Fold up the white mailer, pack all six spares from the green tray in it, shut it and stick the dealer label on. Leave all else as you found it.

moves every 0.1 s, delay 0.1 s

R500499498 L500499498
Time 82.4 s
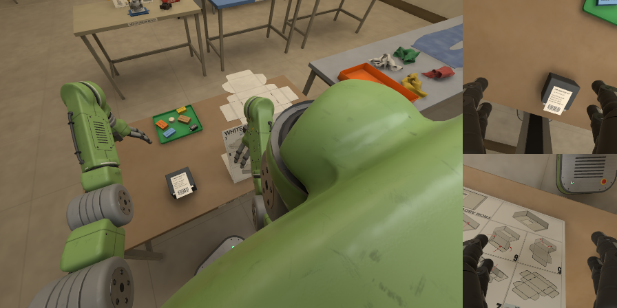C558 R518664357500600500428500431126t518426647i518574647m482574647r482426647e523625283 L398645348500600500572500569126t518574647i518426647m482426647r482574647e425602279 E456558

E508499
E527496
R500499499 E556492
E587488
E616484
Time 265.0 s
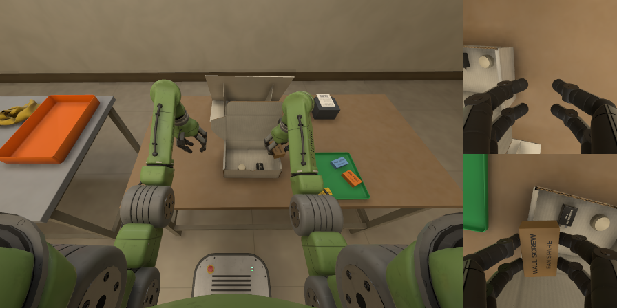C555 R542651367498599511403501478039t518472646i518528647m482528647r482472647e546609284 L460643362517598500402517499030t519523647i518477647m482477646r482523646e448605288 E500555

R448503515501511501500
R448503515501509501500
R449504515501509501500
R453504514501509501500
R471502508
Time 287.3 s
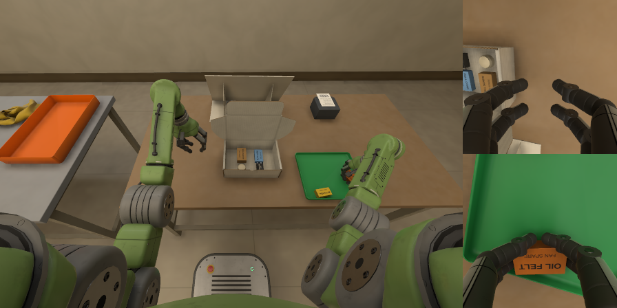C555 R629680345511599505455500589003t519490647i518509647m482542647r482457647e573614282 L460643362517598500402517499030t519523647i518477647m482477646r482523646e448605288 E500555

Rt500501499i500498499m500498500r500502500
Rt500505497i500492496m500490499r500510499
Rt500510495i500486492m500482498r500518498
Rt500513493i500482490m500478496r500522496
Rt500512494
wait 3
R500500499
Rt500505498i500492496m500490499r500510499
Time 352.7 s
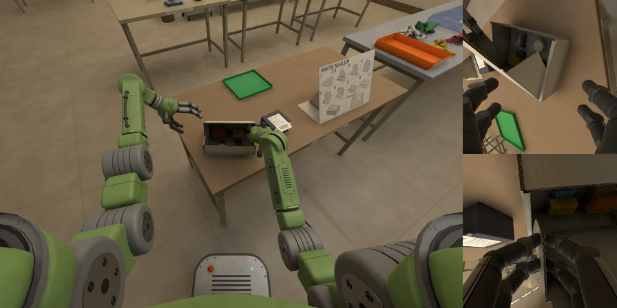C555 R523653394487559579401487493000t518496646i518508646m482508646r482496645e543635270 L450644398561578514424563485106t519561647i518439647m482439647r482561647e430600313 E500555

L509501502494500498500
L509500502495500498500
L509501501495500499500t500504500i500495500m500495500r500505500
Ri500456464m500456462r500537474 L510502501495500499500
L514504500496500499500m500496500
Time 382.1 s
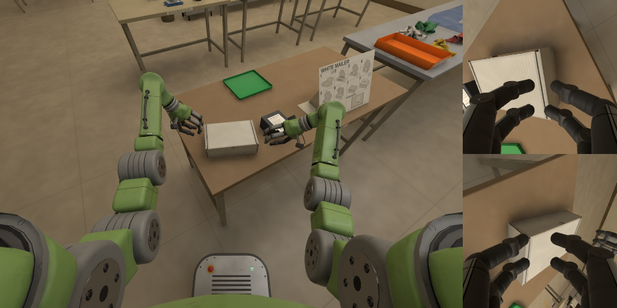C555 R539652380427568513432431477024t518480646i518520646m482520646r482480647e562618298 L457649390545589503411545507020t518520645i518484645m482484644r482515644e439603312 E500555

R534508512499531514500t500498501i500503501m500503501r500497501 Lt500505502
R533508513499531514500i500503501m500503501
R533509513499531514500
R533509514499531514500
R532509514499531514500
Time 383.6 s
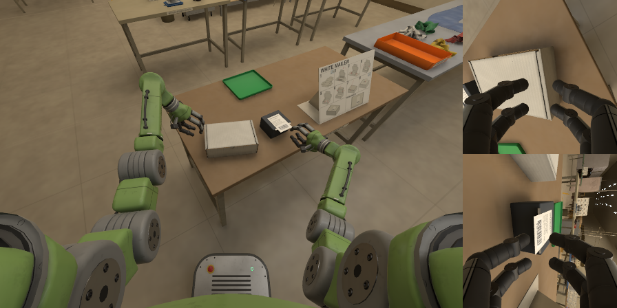C555 R572661397453537580481407532023t518480647i518520646m482519646r482481646e564633279 L457649390545589503411545507030t518523647i518478646m482478646r482523647e438603312 E500555

R489517520500501500500
R489507518
R489501517
R490499515
R493498508
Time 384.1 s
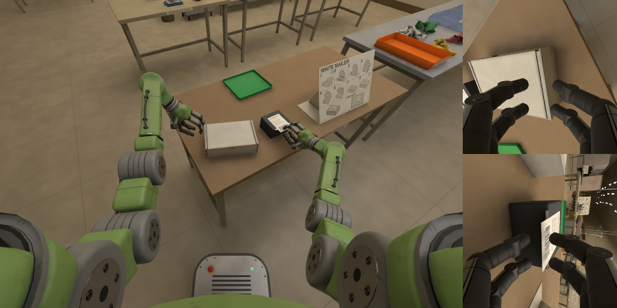C555 R567668407454537581482407532023t518480647i518520646m482519646r482481646e564631287 L457649390545589503411545507030t518523647i518478646m482478646r482523647e438603312 E500555

R498499502
hold
Rt500503500i500497500m500497500r500503500
Rt500505500i500496500m500496500r500504500
Ri500496500m500496500r500505500
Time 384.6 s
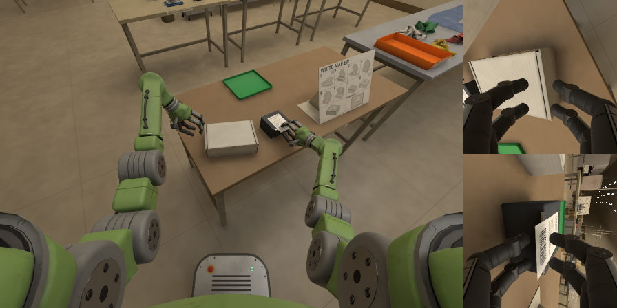C555 R566668410454537581481407532023t518481647i518520646m482519646r482481646e564630289 L457649390545589503411545507030t518523647i518478646m482478646r482523647e438603312 E500555

Rt500505500i500496500m500495500r500505500
Rt500505500i500496500m500496500r500505500
Rt500505500i500496500m500495500r500505500
Rt500505500i500496500m500495500r500505500
Rt500505500i500496500m500495500r500505500
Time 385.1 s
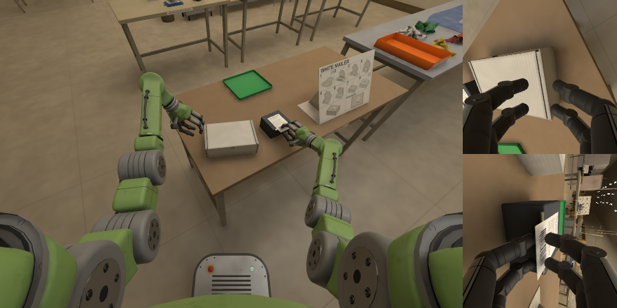C555 R566668410454537581481407532009t518489647i518514646m482513646r482488646e564630289 L457649390545589503411545507030t518523647i518478646m482478646r482523647e438603312 E500555

Rt501505500i500496500m500495500r500505500
Rt501504500i500496500m500495500r500505500
Ri500495500m500498500r500504500
Rt500507497i500490496m500490496r500510496
Rt500519489i500474485m500473484r500526484
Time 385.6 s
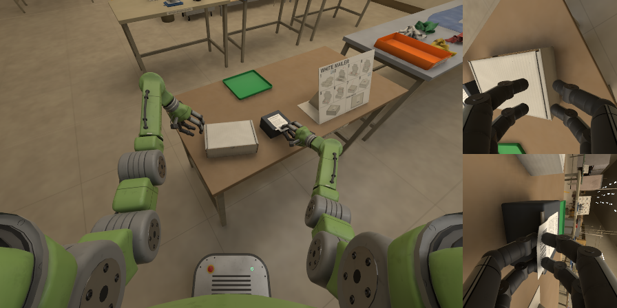C555 R566668410454537581481407532000t519494647i518510647m482509647r482493647e564630289 L457649390545589503411545507030t518523647i518478646m482478646r482523647e438603312 E500555

Rt500529480i500461471m500460470r500538470
Rt500531478i500459468m500457466r500539468
R500500497t500529479i500460469m500458467r500538469
R502496495t500528480i500461470m500459468
R503491492
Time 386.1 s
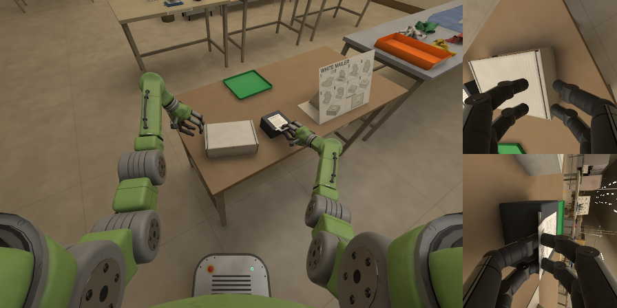C555 R566668410454537581481407532000t519497645i518507645m482506646r482497645e564630289 L457649390545589503411545507030t518523647i518478646m482478646r482523647e439603312 E500555

R504485489
R504481491t500527481
R503478493
R502475495
R501471497
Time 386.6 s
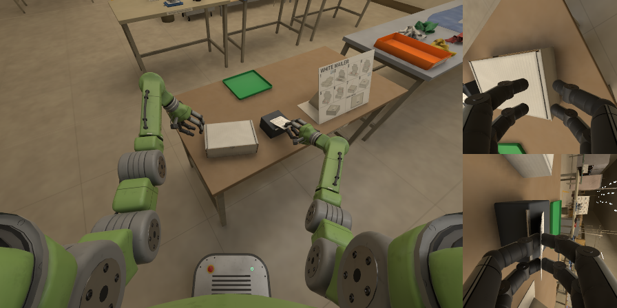C555 R567660406454537581481407532000t519497645i518507645m482506646r482497645e563630286 L457649390545589503411545507030t518523647i518478646m482478646r482523647e438603312 E500555

R501466498
R501462498
R500464498
R499479499
hold
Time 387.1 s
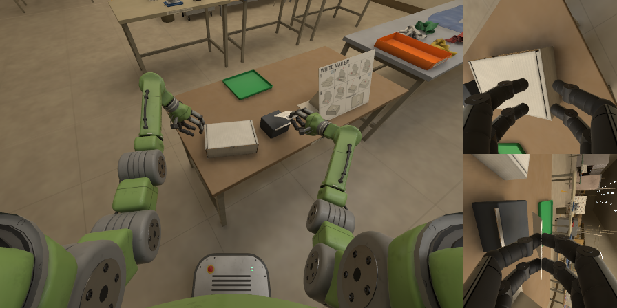C555 R568642405454538581481407533000t519497645i518507645m482506646r482497645e564627285 L457649390545589503411545507030t518523647i518478646m482478646r482523647e438603312 E500555

hold
R500499499
B501500498
B505498487
B511494470
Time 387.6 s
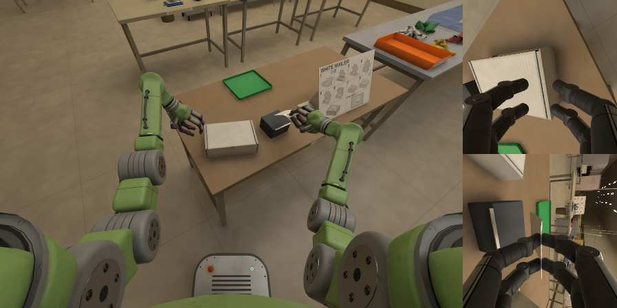C555 R568641405454537581481407533000t519497645i518507645m482506646r482497645e564627285 L457649390545589503411545507030t518523647i518478646m482478646r482523647e438603312 E500555

B516490455
B518490451
B516491458
B510495474
hold
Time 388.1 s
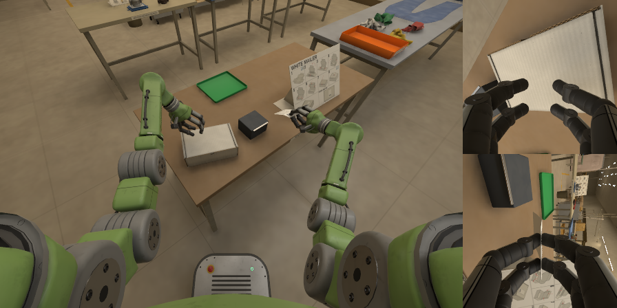C555 R568642405454538580482407533000t519497645i518507645m482506646r482497645e563627284 L457650390545589502411545507030t518523647i518478646m482478646r482523647e438603311 E500555

hold
hold
hold
hold
hold
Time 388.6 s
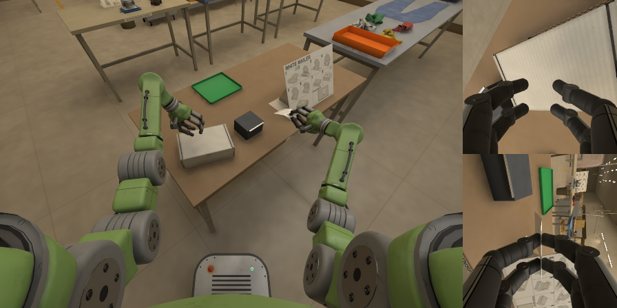C555 R568640406454537581481407532000t519497645i518507645m482506646r482497645e565627287 L457649390545589503411545507030t518523647i518478646m482477646r482523647e440603313 E500555

hold
hold
hold
hold
L491490489
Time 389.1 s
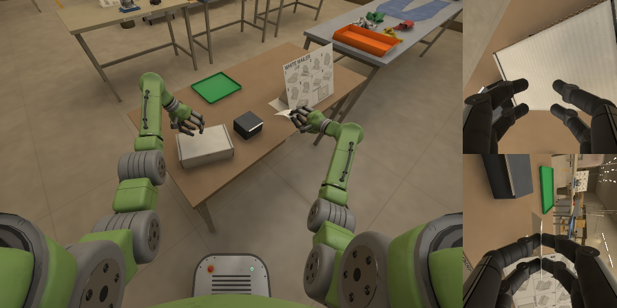C555 R568641405454537581481407532000t519497645i518507645m482506645r482497645e564627285 L457649390545589503411545507030t518523647i518478646m482477646r482523647e438603312 E500555

L484480480
L481476476
L480476475
L480477475
R496499499 L481479477
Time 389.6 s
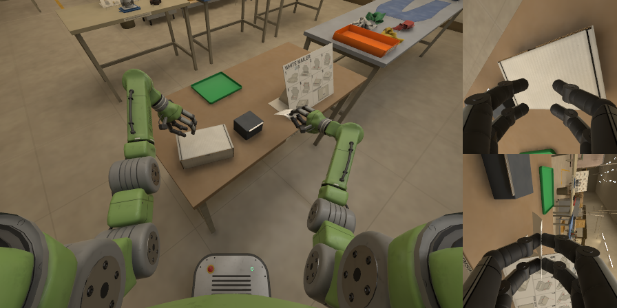C555 R568641405454537581481407532000t519497645i518507645m482506646r482497645e564627285 L449640381545589504411545507030t518523647i518478646m482477646r482523647e436601304 E500555

R477500500500502500500t500526482i500460469r500537471 L488487486
R456501500500503500500 L496495494
R447501499500503500500
R445501498500503500500
R445501498501503500500
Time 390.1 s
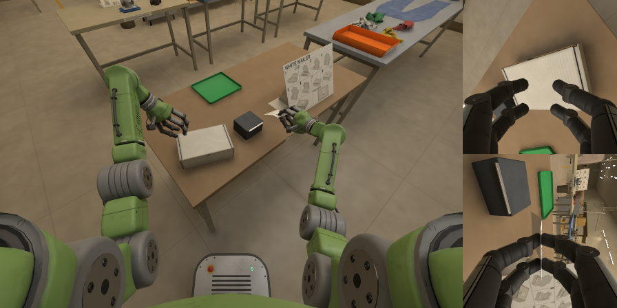C555 R553641406457538582482407533000t519497645i518507645m482506645r482497645e557630281 L445634375545589503411545507030t518523647i518478646m482477646r482523647e434598300 E500555

R447501497501503500500
R448500495500503500500
R447501492500503500500 L500499499
R447501489500503500500
R448501485500503501500
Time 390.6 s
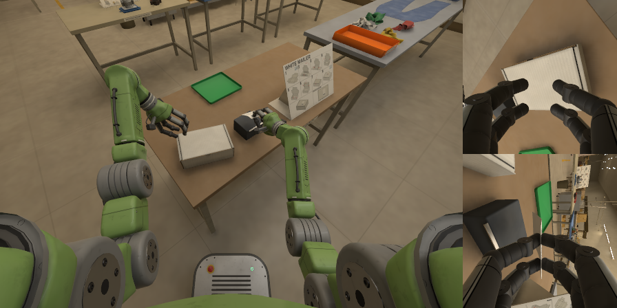C555 R524642404462538584484407534000t519497645i518507645m482506645r482497645e546632275 L445634375545589503411545507030t518523647i518478646m482477646r482523647e434598300 E500555

R450501481501503501500
R451501478501503500500
R452501476500502500500
R452500475500502500500
R452501475500503500500
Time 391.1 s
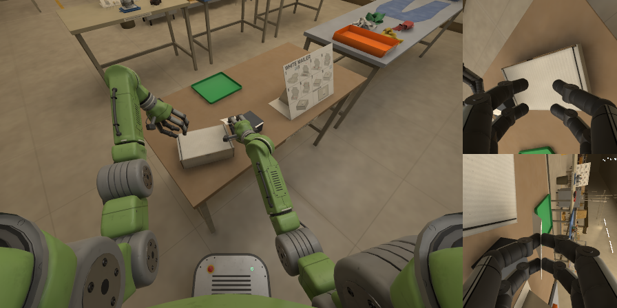C555 R497643394467537587486407535000t519497645i518507645m482506645r482497645e540633267 L445634375545589503411545507030t518523647i518478646m482477646r482523647e434598301 E500555

R453502475500503500500
R457506477500502501500
R464512480500502501500
R478520487
R491526494500500500500
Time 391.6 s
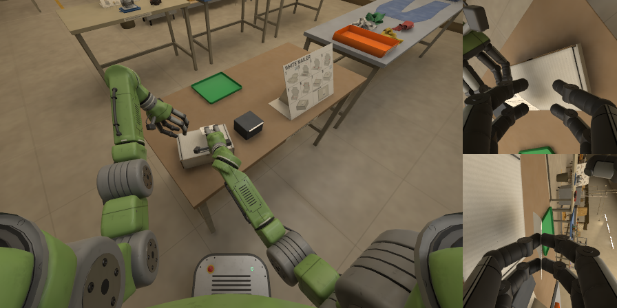C555 R473646382471537588489407536000t519497645i518507645m482506645r482497645e535634264 L445634375545589503411545507030t518523647i518478646m482477646r482523647e434598301 E500555

R499527499
R501526499
R501516499
hold
Ri500460468m500459467
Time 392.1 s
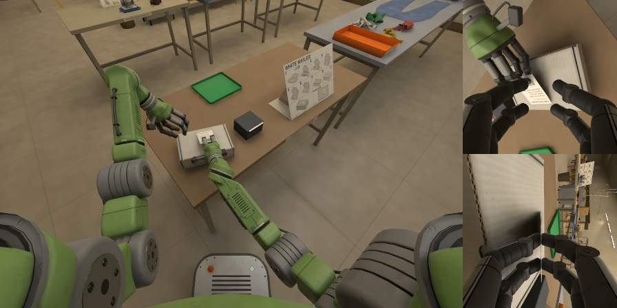C555 R470659381471537588489407536000t519497645i518507645m482506646r482497645e534636263 L445634375545589503411545507030t518523647i518478646m482477646r482523647e434598301 E500555

hold
hold
hold
R502499500 L502499499
R503499500
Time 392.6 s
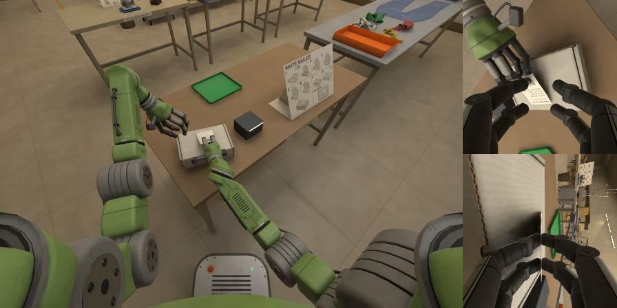C555 R470659381471537588488407536000t519497645i518507645m482506645r482497645e534636264 L445634375545589503411545507030t518523647i518478646m482477646r482523647e434598301 E500555

hold
L501499499
hold
hold
L511507510499495506500
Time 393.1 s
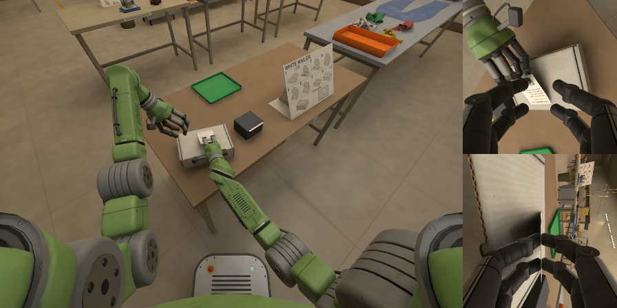C555 R471659381471537588488407536000t519497645i518507645m482506645r482497645e535636263 L445634375545589503411545507030t518523647i518478646m482477646r482523647e434598301 E500555

L520515520497490512500
L525518525496489514500
L525518525497489515500
L524518525498488515500
L524518524498488515500
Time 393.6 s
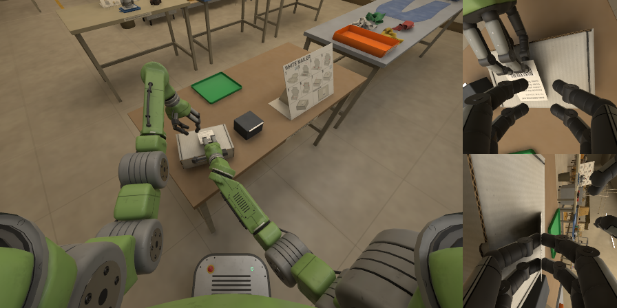C555 R470659381471537588489407536000t519497645i518507645m482506645r482497645e534636263 L454643387524597503404524489030t518523647i518477646m482477646r482523647e442599308 E500555

L524518524498488515500
L523519523498488514500
L517521515499491510500
L511522507500495506500
L505523500501498503500
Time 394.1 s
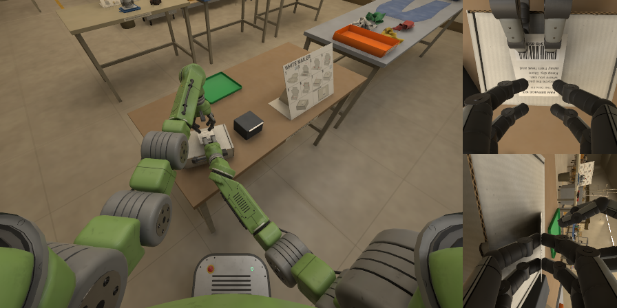C555 R470659381471537588489407536000t519497645i518507645m482506645r482497645e534636263 L464655398502600499405502470030t518523647i518477646m482477646r482523647e454594320 E500555

L502523497
L501524494
L501521495
L501515496
Lt501500500
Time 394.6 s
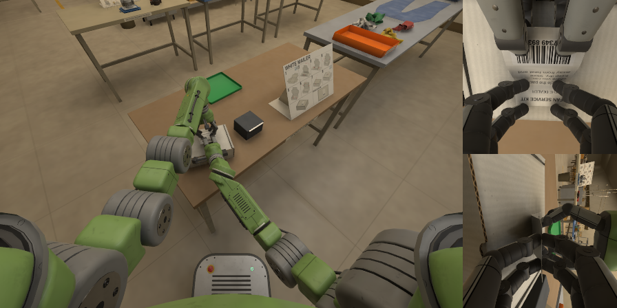C555 R471659381471538588488407536000t519497645i518507645m482506646r482497645e535637264 L465664398501600501405501469028t518523646i518479645m482477646r482523647e456598321 E500555

L501511494i500497502
hold
Li500496503
Rt500520488i500468478m500466477r500529481 Li500495503
Rt500507497i500488494m500487494r500511495
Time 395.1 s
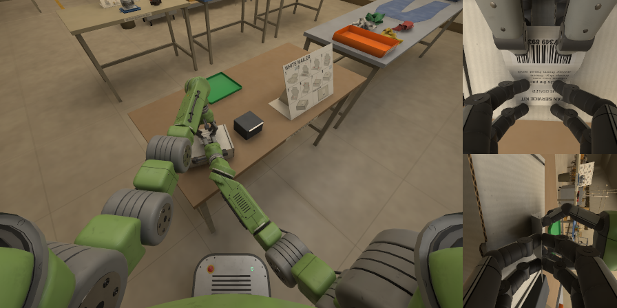C555 R470659381471537588488407536000t519497645i518507645m482506646r482497645e534636264 L465664398501600501405501469028t518523646i518479645m482477646r482523647e456598321 E500555

R500499500500501500500t500499500i500501500m500500501r500500501 Li500494504
Rt500499500m500501500r500499500 Lt501499501
R500500501t500498500i500501500m500501500r500498500 Lt502499501i500493504
Rt500498500i500501500m500501499r500497500 Li500492503
Rt500494500i500504500m500504499r500494500 L501510495i500492503
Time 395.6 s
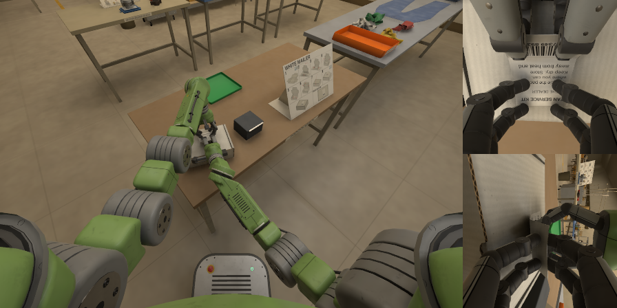C555 R470659381472538588489407536000t519494646i518510646m482510647r482494646e534637264 L465664398501600501405501470027t519522647i518479646m482477646r482523647e456598321 E500555

Rt500492500i500506499m500505498r500492500 Lt501500500i500492503
Rt500491500i500507500m500506499r500492500 Lt501501500i500492503
Rt500493500i500503500m500503500r500494500 Lt500501500i500491502
Ri500500501m500501501
Rt500506498i500493498m500493498r500507498 Lt499501500i500491502
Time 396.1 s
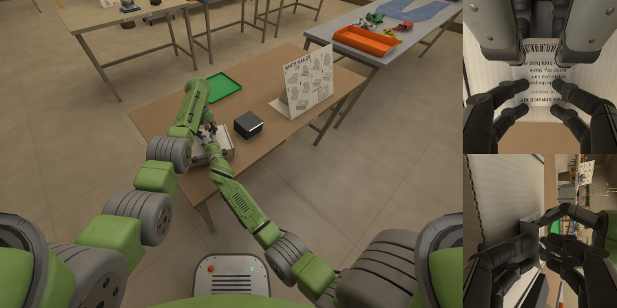C555 R470659381472537588489407536018t519482646i518516646m482516646r482483646e534636264 L465665398500600501405501470028t520522647i518479647m482477646r482522646e456599321 E500555

Rt500508498r500510497 Lr500501501
Li500491503
Ri500497499 Li500490503r500502501
hold
Rt500506498i500497499m500496498r500506498 Lm500499501
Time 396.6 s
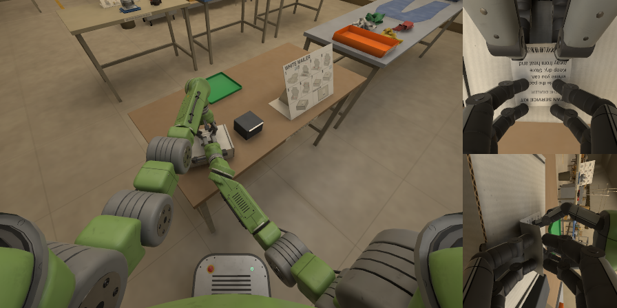C555 R471659381472538588488407536009t518485646i518510644m482511644r482488645e534637264 L465665398500600501405501470028t519523647i518478647m482477646r482522646e456599321 E500555

Rt500507498i500496499m500494498r500508498 Li500489502
R500497500i500495498r500509497 Lt499501500
Rt500508497i500494497m500493497r500510496
Rt500506498i500496499m500495499r500508497
Rt500505498i500498499m500497499r500507497 Lt500501500r500503501
